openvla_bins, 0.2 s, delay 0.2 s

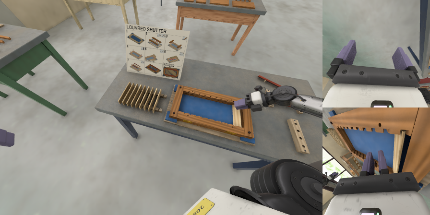R 425 -13 596, -64 21 74, 71 52 47, 14. L -457 109 274, 0 50 86, 84 -47 27, 94. Base. Head -33 60. Camera 582, 0 -50 -87

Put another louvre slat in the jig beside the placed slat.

91 120 131 123 142 119 49 128 128 128 128 128 128 255 128 128 128 128 128
